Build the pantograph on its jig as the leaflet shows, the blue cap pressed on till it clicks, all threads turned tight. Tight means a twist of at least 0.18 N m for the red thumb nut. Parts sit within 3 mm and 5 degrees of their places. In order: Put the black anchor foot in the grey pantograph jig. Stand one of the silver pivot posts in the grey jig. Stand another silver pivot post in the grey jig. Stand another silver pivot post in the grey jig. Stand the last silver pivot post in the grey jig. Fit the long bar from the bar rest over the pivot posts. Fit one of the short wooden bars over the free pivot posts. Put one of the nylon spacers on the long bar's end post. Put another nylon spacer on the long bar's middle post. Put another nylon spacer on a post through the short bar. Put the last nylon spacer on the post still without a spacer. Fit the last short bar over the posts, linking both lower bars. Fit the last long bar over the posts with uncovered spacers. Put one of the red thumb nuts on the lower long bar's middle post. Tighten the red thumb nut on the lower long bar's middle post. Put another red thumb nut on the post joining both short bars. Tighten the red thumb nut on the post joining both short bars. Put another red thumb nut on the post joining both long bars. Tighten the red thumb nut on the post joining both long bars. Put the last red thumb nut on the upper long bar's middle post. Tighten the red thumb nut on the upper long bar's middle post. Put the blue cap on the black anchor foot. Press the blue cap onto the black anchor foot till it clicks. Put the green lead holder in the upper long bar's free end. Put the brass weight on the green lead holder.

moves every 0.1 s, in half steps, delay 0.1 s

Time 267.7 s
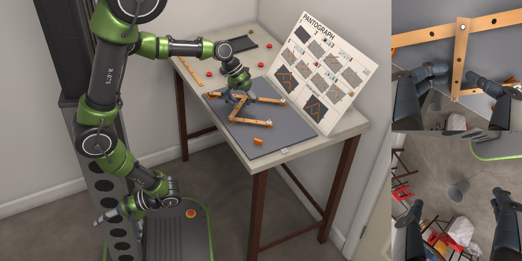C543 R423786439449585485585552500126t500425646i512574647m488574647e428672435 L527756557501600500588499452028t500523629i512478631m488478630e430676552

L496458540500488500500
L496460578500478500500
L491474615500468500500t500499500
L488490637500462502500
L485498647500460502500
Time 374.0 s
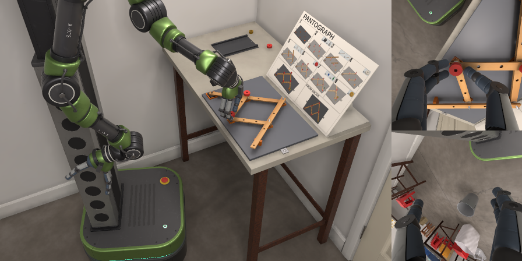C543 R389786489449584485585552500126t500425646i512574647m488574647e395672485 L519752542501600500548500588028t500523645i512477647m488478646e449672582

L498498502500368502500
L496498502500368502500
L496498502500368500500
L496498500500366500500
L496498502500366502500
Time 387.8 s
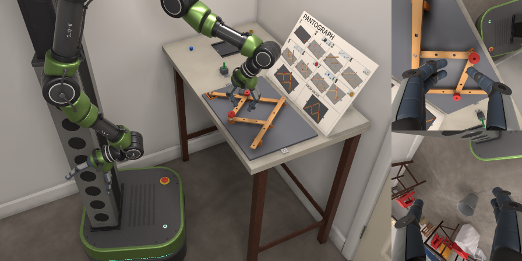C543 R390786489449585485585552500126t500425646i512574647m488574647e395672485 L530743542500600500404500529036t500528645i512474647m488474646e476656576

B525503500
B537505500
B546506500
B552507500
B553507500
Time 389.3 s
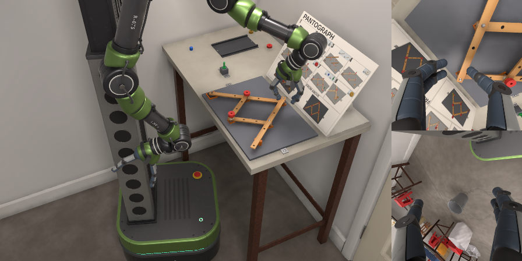C543 R430786497449585485586552500126t500425646i512574647m488574647e435672493 L569743550504600497404504527036t500528645i512474647m488474646e514658586

L467500572483448477500
L453498598483426489500
L445498615486410499500
L450498620486404507500
L456500622491402514500
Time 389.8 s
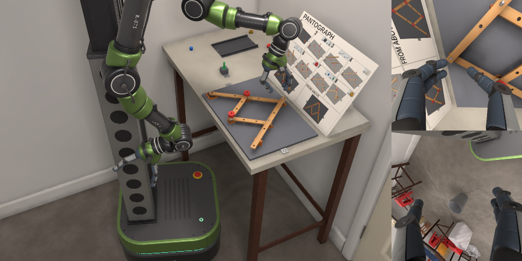C543 R430786497449585485585552500126t500425646i512574647m488574647e436672493 L561743572518598492406515470036t500528645i512474647m488474646e486676607

L464500620495404520500
L467502618501406528500
L471502615501406530500
L475500617501404524500
L480500621501404514500
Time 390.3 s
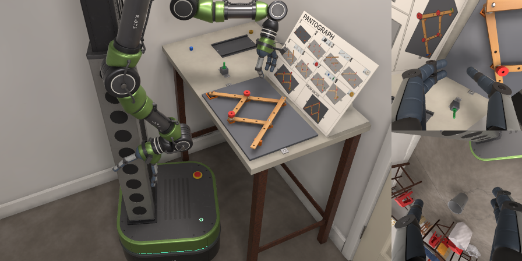C543 R430786497449584485585552500126t500425646i512574647m488574647e436672493 L554744598502600499450500413036t500528645i512474647m488474646e476679615

L486500623500402506500
L492500625502402502500
L500500624502402500500
L512500624502402500500
L524500623502400500500
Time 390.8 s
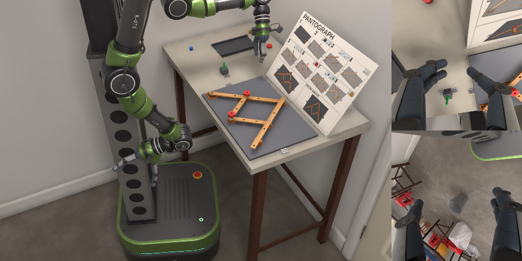C543 R430786497449585485585552500126t500425646i512574647m488574647e436672493 L553744626500600499524499403036t500528645i512474647m488474646e468679617

L534500625502400500500
L544500626502402498500
L548502626502402498500
L550502626504402500500
L547508616504410500500
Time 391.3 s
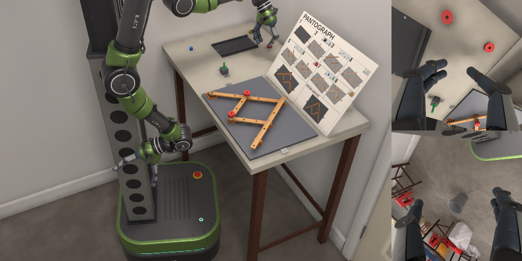C543 R430786497449584485585552500126t500425646i512574647m488574647e436672493 L561744651500600498581499441036t500528645i512474647m488474646e472679620

L538522592504428500500
L527532563502450498500
L513526531
hold
hold
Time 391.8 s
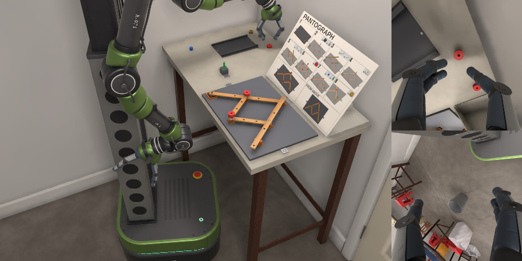C543 R430786498449584485585552500126t500425646i512574647m488574647e436672493 L568749668501600499598499482036t500528645i512474647m488474646e479677625

L500498498502500500500
hold
hold
L502520506
L507540512502500502500
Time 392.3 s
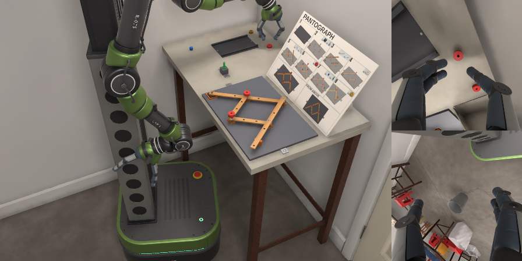C543 R430786497449584485585552500126t500425646i512574647m488574647e436672493 L568749668501600500598499482036t500528645i512474647m488474646e479677625

L509550516
L507548512
L504538508
L500528504
L500516502
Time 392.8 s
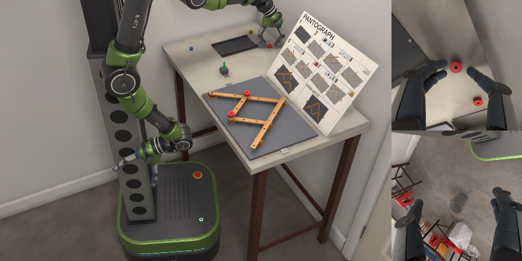C543 R430786498449584485585552500126t500425646i512574647m488574647e436672493 L570759670499600500598501482036t500528645i512474647m488474646e484676629

L498510500
hold
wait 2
L500498498t500496500i500505500m500504500
hold
Lt500496500i500505500m500504500
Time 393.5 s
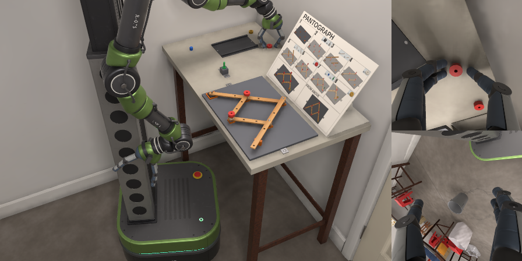C543 R430786498449584485585552500126t500425646i512574647m488574647e436672493 L570761670500600500598500482033t500526645i512476647m488476646e485676629

Lt500496500i500505500m500504500
Lt500496500i500505500m500504500
Lt500496500i500505500m500504500
Lt500496501i500505500m500504501
Lt500496501i500505500m500504501
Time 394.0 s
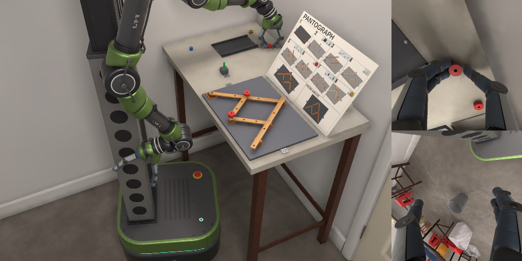C543 R430786498449584485585552500126t500425646i512574647m488574647e436672493 L570761670500600500598500482022t500521645i512482647m488481646e485676629

Lt500501500i500505500m500505500
Lt500498499i500502499m500502499
Lt500493497i500505498m500504498
Lt500488495i500506497m500506497
L498498500t500488495i500507497m500507497
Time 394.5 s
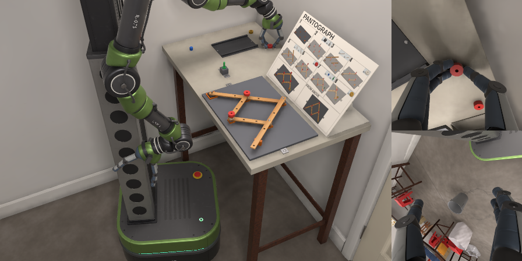C543 R430786498449584485585552500126t500425646i512574647m488574647e436672493 L570761670500600500598500482017t500519645i512485647m488483647e485676629

L498492500t500489496i500508497m500508497
L498484500t500491497m500509497
L498474498
L498464498
L500456498
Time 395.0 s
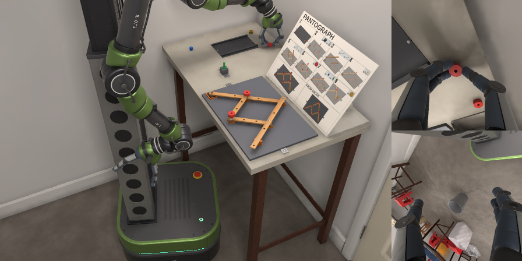C543 R430786498449584485585552500126t500425646i512574647m488574647e436672493 L570758670500600500598500482016t500517644i512485647m488483646e484676628

L500456500
L498460500
L498470498
hold
hold
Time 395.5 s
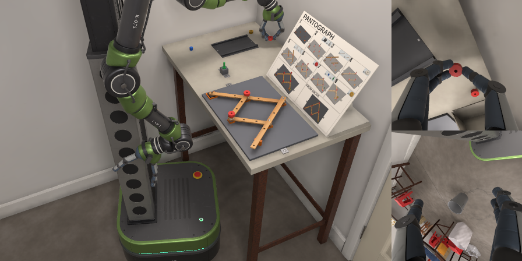C543 R430786498449584485585552500126t500425646i512574647m488574647e436672493 L570750670500600500598500482016t500517644i512485647m488483646e482677627

hold
hold
L489480480500504500500
L478464455500506500500
L458466416500510500500
L443480385500512500500
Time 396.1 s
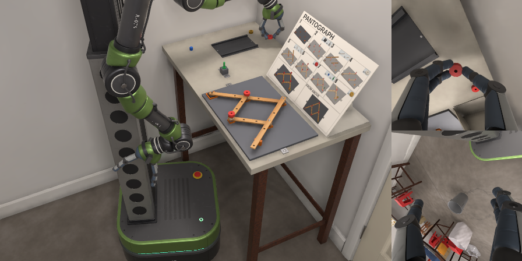C543 R430786498449584485585552500126t500425646i512574647m488574647e436672493 L568746666500600500598500479016t500517644i512485647m488483646e476678623

L434492363500516500500
L435496357500516500500
L447498352498518500500
L461500352498518500500
L479500349498518500500
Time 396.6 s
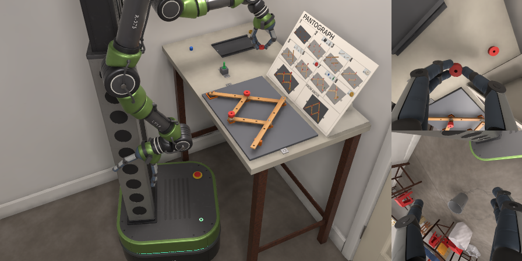C543 R430786497449585485585552500126t500425646i512574647m488574647e436672493 L555744635500600501595501468016t500517644i512485647m488483646e456679613

L495500346498518500500
L511500345498518500500
L523500345498518500500
L533500346498518500500
L543498348498518498500
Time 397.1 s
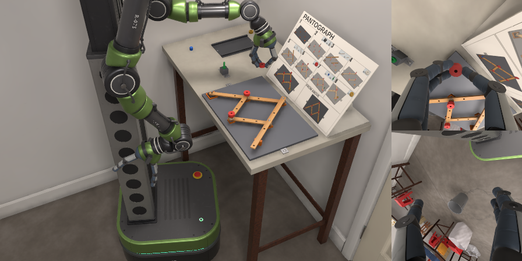C543 R430786497449585485585552500126t500425646i512574647m488574647e436672493 L555745601500600501589501455016t500517644i512485647m488483646e455679616

L549498350498518500500
L553498353498516500500
L552498367498514500500
L547500388498512500500
L531508428
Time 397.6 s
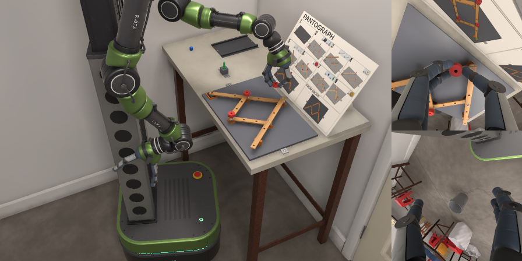C543 R430786497449584485585552500126t500425646i512574647m488574647e436672493 L566745569500600501583501444016t500517644i512485647m488483646e473679610

L514516467498504498500
L502514494498502498500t500492498i500509496
hold
hold
hold
